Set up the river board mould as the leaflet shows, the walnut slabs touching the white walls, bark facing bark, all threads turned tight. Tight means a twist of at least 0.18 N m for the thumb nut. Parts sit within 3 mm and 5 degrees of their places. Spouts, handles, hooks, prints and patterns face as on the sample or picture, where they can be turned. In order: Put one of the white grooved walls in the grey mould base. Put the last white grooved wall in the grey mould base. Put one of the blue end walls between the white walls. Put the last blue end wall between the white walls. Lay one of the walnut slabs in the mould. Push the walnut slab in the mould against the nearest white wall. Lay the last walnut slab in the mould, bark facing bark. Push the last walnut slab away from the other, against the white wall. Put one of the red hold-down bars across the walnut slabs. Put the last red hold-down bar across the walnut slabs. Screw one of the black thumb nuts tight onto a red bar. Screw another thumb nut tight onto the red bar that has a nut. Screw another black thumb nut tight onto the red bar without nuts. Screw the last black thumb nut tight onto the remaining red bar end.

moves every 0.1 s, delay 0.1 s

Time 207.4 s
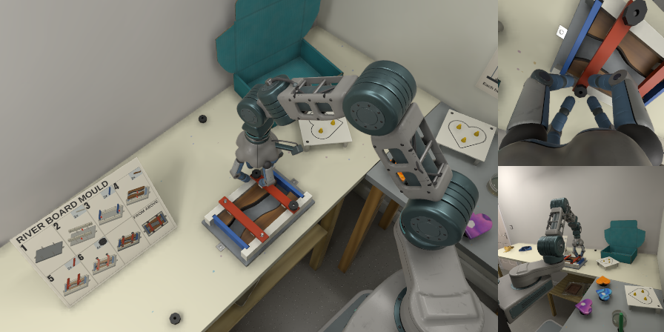C556 R507745409499600500419500442041t500470657i530500658m500530657r470500657e557639376

R500499500500447500500
R501500500500447500500e505504500
R500500500501447500500
R500500500501447500500t500507501i491500500m500493501r507500501
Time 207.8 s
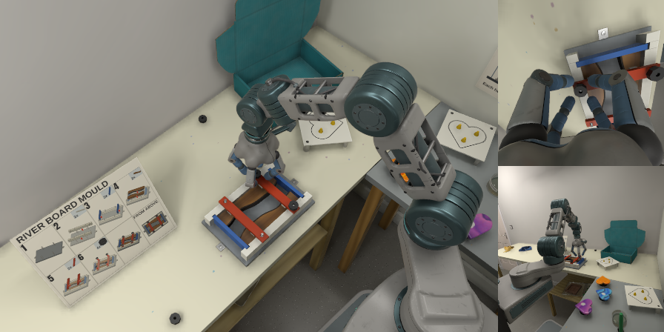C556 R507745409500600500484500401041t500470657i530500658m500530657r470500657e558640376

R499499500500447500500t500511501i487500500m500489501r511500501
R500500500500454500500t500511500m500489500r511500500
R501500500500474500500t500505498i492500497m500492497r508500497
R500500499500491500500t500509495i484500492m500485492r515500492
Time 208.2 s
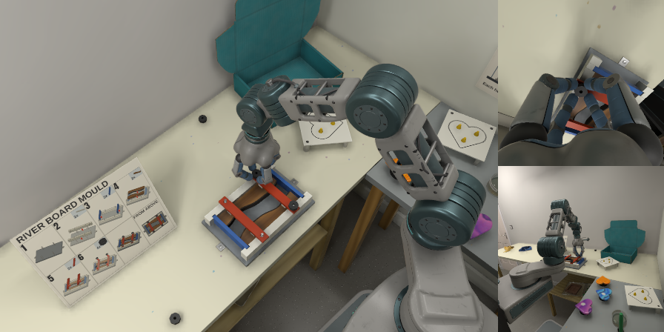C556 R507745409500600500551500414022t500480658i521500658m500521658r480500658e559641376

Rt500514491i478500486m500479487r521500487
Rt500511494i481500489m500484491r517500490
R500499500500507500500
R500498500500527500500
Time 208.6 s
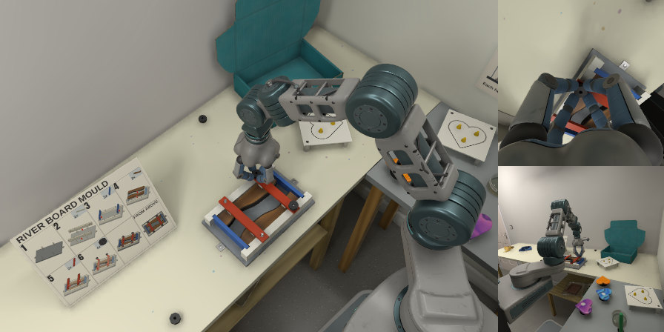C556 R507746409500600500553500415018t500481656i519500657m500518656r481500656e559641376

R500498500500546500500
R500498500500554500500t500512494i480500489m500483491r519500490
R500498500500555500500t500514492i477500486m500480488r522500487e501499500
R500498500500555500500t500516491i474500484m500477486r524500485
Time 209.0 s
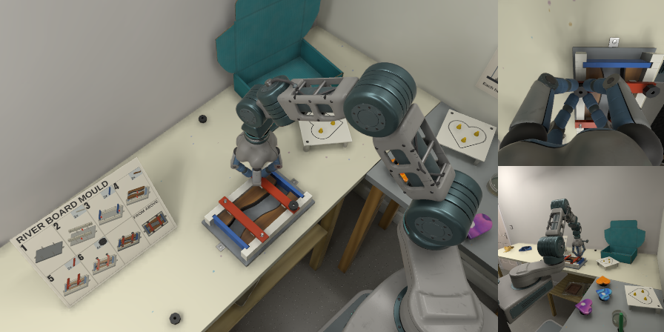C556 R507746409500600500490500400018t500481656i519500656m500518656r481500656e558640376

R500498500500555500500r525499485
R500498499500555500500i474499484r525499485
R500498499500555500500i474499484
R500498499500555500500
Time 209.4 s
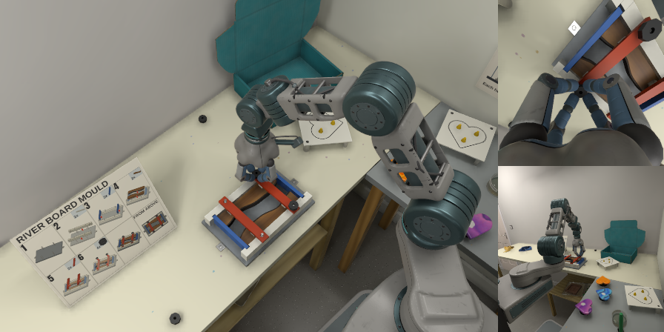C556 R507746409500600500421500439018t500481656i518500656m500518656r482500656e557640376

R500498499500555500500
R500498499500555500500
R500498499500555500500
R500498499500555500500e500499499
